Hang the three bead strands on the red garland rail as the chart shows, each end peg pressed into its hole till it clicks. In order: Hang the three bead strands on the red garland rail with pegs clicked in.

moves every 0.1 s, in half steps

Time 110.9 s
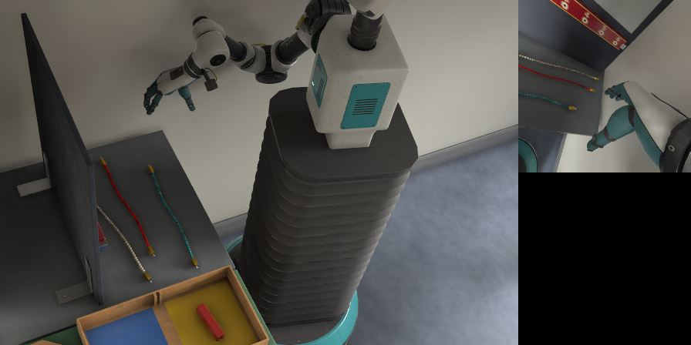C550 R485859596500600500402500482096t515488623i521606624m504606625r487607622l472604602e555856646

R502498498
B499501503
B498503511
B495507523
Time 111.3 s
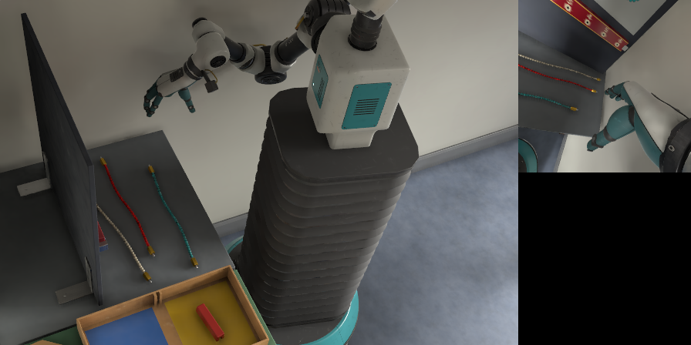C550 R486859595500600500402500480096t515488623i521606624m504606625r487607622l472604602e555856646

B492510535
B490513546
B488515555
B486518564
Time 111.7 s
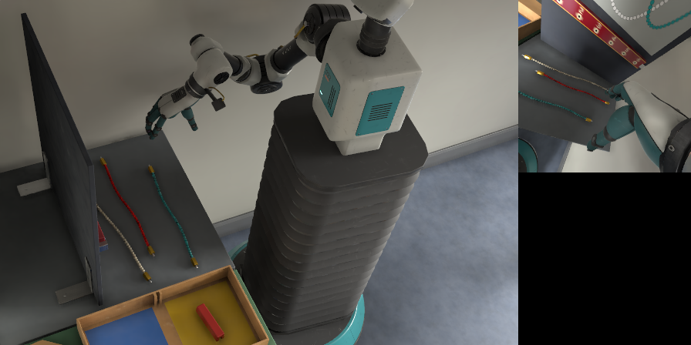C550 R489859573500600500406500466096t515488623i521606624m504606625r487607622l472604602e551856635

B484520570
B483521575
B483521579
B482522580
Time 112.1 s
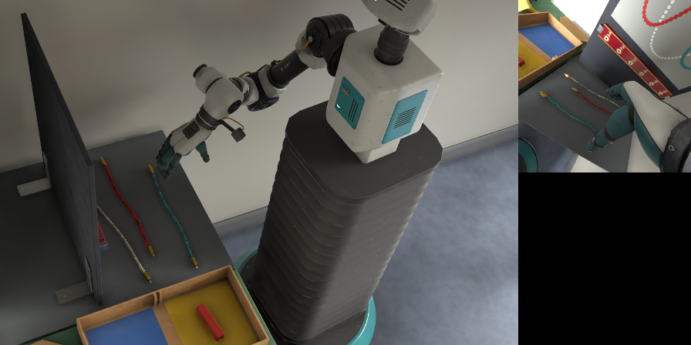C550 R499859546500600500414500448096t515488623i521606624m504606625r487607622l472604602e546856618

B482522579
B482522578
B484520574
B485519567
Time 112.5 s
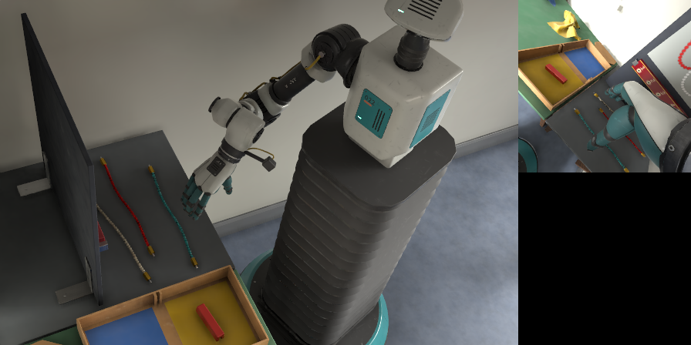C550 R518859516500600500430500429096t515488623i521606624m504606625r487607622l472604602e546856600

B486517561
B488515552
R502496500 B491511541
B494509531
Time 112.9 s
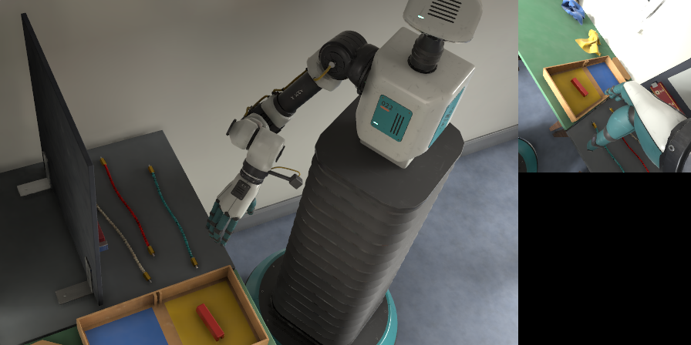C550 R531859503500600500440500420096t515488623i521606624m504606625r487607622l472604602e548856587

B496505519
hold
hold
B500500500
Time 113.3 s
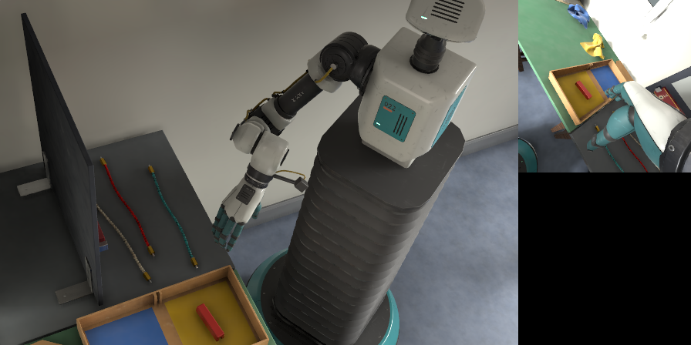C550 R534859500500600500443500418096t515488623i521606624m504606625r487607622l472604602e549856584

Rm500498500
Ri498500500m500481499r500489501l500498501
Ri496500500m500456485r500458494l502476507
Ri495500500m502446462r502437467l506446496
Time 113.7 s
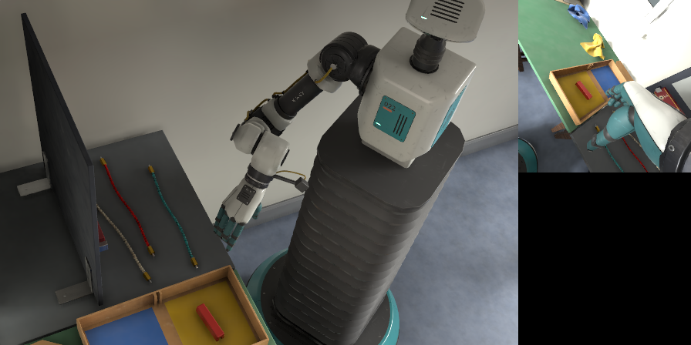C550 R535859499500600500443500418085t515488623i518605624m504571616r487575619l473588608e549856584

Rm502461457r503451448l507440468
Ri498500500m502484470r502479458l505463455
Rl501490466
Rm500499494
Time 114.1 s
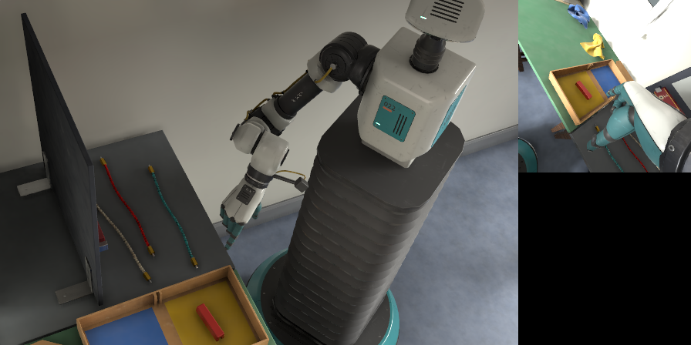C550 R535859499500600500443500418072t515488623i515605624m506544578r490539571l478538564e549856584

Rm500500496r500500498l500502495
Rm500500497r500500498l500501497
R502500498r500500498l501500498
R503502496496500499500r500500498
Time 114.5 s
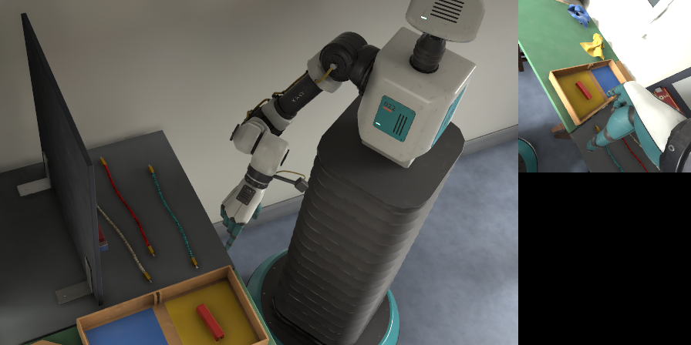C550 R535859499500600500443500418072t515488623i515606624m506544574r490539568l479539560e549856584

R503506494493500495500
R503508492491500493500
R503512490487502490500r500501499
R504514487484502488500
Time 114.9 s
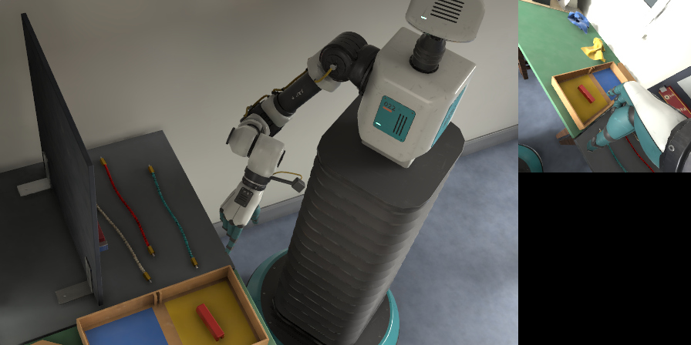C550 R535861497506600492442497418072t515488623i515606624m506544574r490540567l479539560e549855588

R506514487482504484500
R506514487479504481500
R504514487477506477500
R503514490474508475500
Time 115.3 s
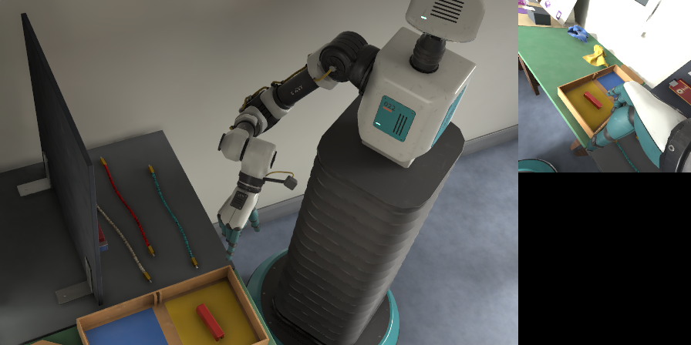C550 R536864494518596478439494421072t515488623i515606624m506544574r490540567l479539560e548853595

R503512490472512471500
R499508492472514470500
R495504495469518466500
R488500498469520464500
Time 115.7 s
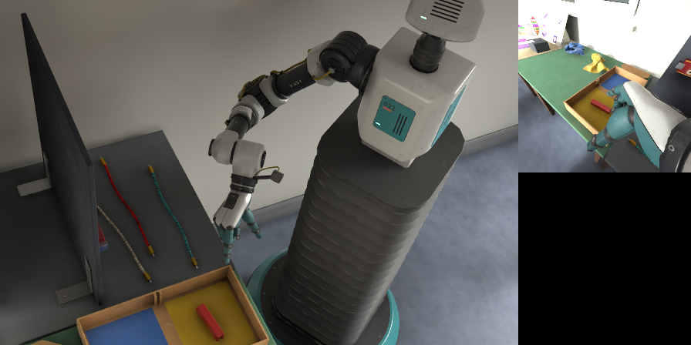C550 R536866492534583457430493429072t515488623i515606624m506544574r490540567l479539560e546850605

R480498503469524462500
R471494506466526460500
R461490511466530460500
R452486517466532460500
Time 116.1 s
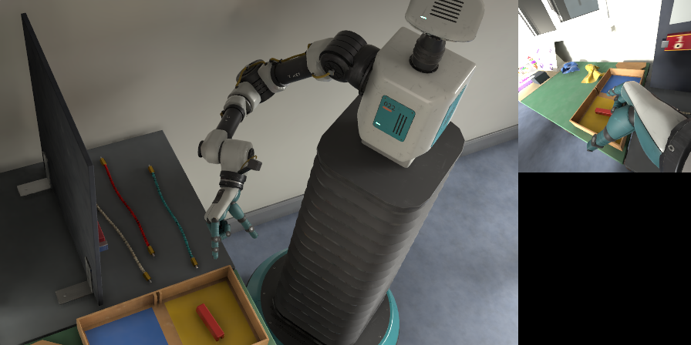C550 R530864493544560433417499445072t515488623i515606624m506544574r490540567l479539560e545844615

R442484522467534462500
R435484527467534464500
R430482532467536468500
R426482534470536470500
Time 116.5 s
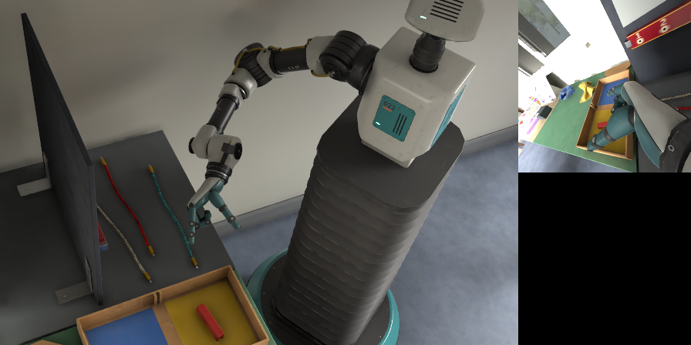C550 R518860498539536415408509462072t515488623i515606624m506544574r490540567l479539560e542836623

R424480538470536474500
R423480543472536475500
R425480544473534479500
R431482544476532483500
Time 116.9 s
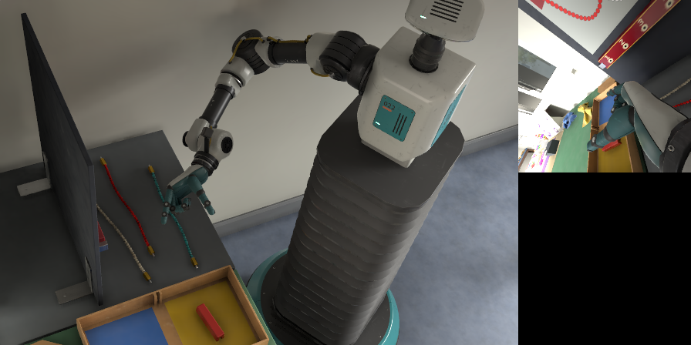C550 R501856506521514403404520482072t515488623i515606624m506544574r490540567l479539560e540829628

R437482543478528487500
R443484542481526491500
R452484537483522492500
R462488529485520494500
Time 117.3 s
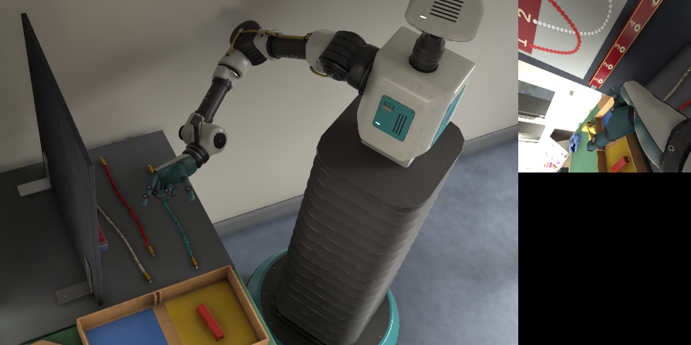C550 R488853516502498400403526497072t515488623i515606624m506544574r490540567l479539560e538824631

R469490524487516496500
R478492517492510497500
R489494510496506499500
R496494503
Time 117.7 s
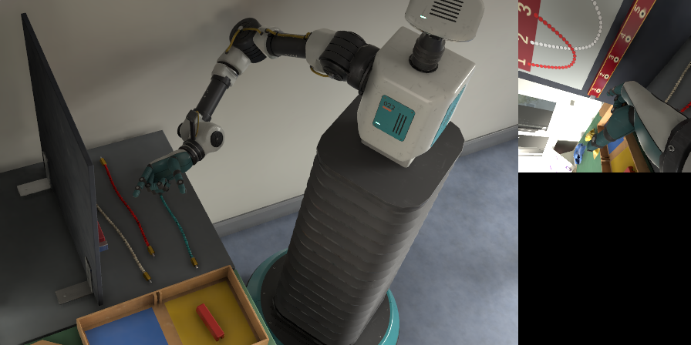C550 R483851519496492400404528502072t515488623i515606624m506544574r490540567l479539560e538822632

hold
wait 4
R503496496
hold
R503496496
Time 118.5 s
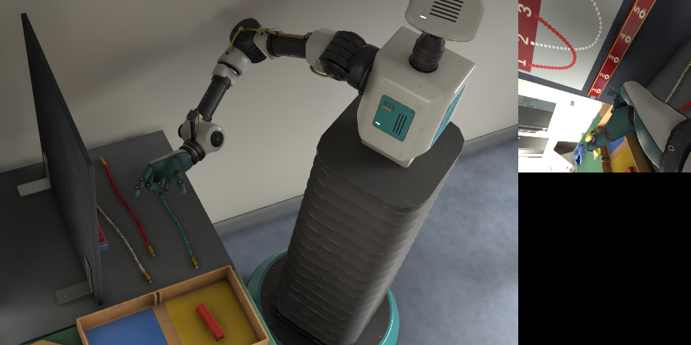C550 R483851519495492400404528502072t515488623i515606624m506544574r490540567l479539560e538823632

R504496497
hold
hold
R502504498489508491500t500504501i500496501
R500510500479514483500t500512502i500489502
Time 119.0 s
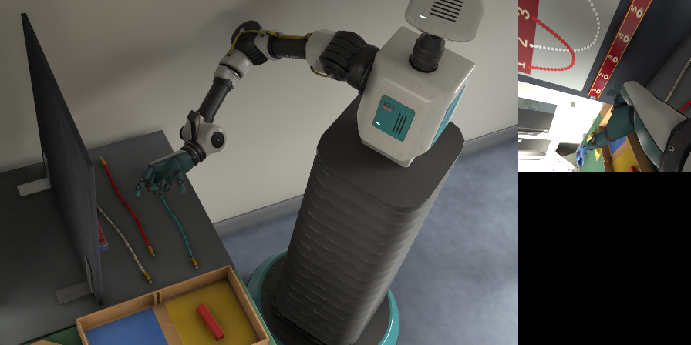C550 R483852519492488401405531504068t515490624i515602625m506544574r490540567l479539560e539824632

R500514500473518477500t500512501i500486501
R498514500471518478500t500511499i500487495
R500516498469520476500t500509493i500489489
R500518498468520472500t500511487i501488483
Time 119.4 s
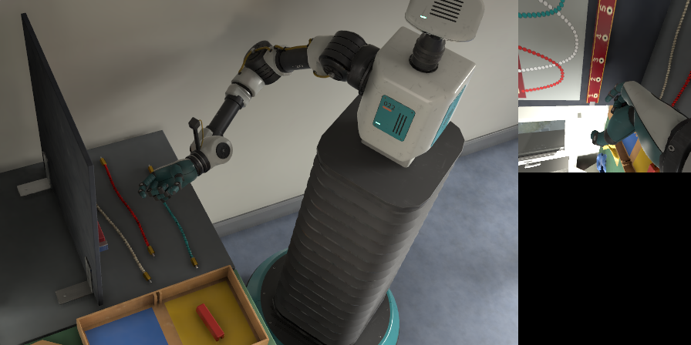C550 R482854520476471407412547507042t515507621i516583617m506544574r490540567l479539560e549838628

R498520498464522471500t501511484i501490487
R498522498462524469500t501512489i501490494
R497522496457526465500t501512494i501491499
R497524494455526464500t501510498i501495500
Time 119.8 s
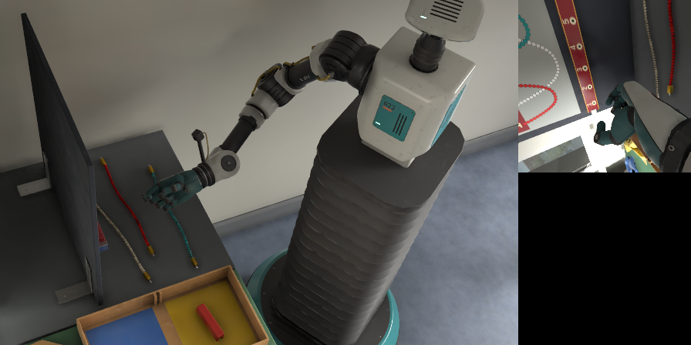C550 R480859520454455424426567505020t517522607i517570608m506544574r490540567l479539560e560850620

R497526494455528464500t500503499i500496500
R497524494455528464500
R497522492455528464500
R497524492453528464500t500501500
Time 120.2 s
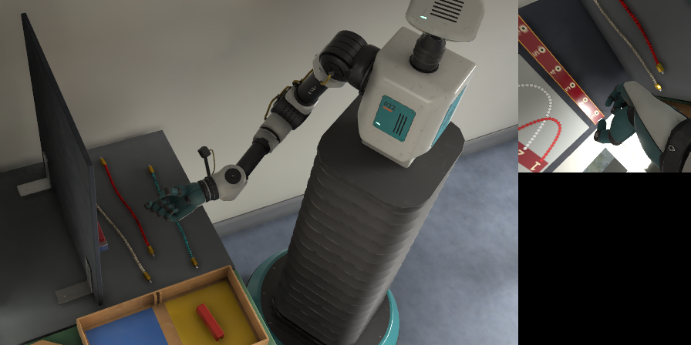C550 R479864520430449450444583493017t517523606i517568608m506544574r490540567l479539560e571860607

R497524490453530464500t500503499i501495498m500500499r500500498l500501499
R497522490453530464500t500503500i500500499m501500500r500500499l500501500
R496520488453530464500i500501500m500500501
R496522488455528466500m500500501
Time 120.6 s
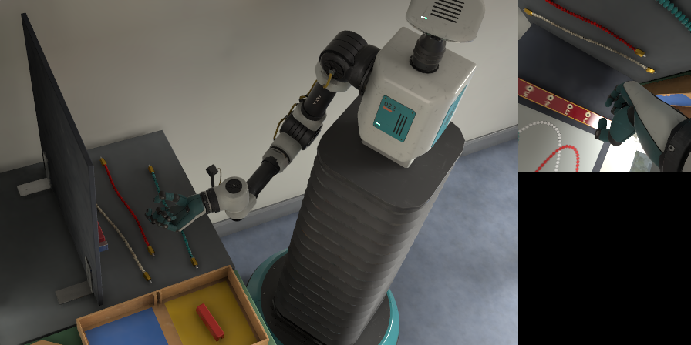C550 R477869520411457483462589474014t517527606i517567607m506544574r490540566l479540560e577864593

R496520488453528464500
R497520490453528466500l500499500
R496518488453530466500
R496518488453530464500
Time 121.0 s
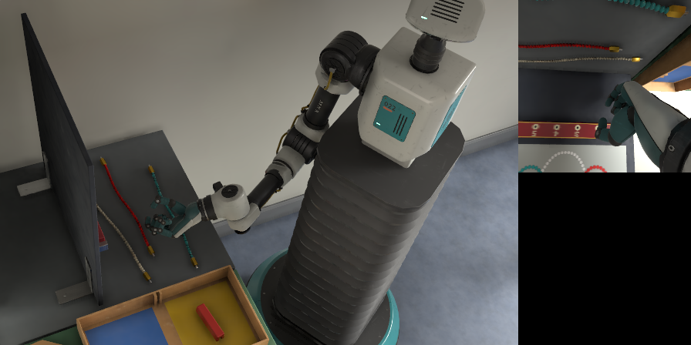C550 R476874519404475509474585454014t517527606i517567607m506544575r490540566l479539560e579866582

R498516488453530464500
R498518488453530466500
R498518488455532466500
R496518488455532466500
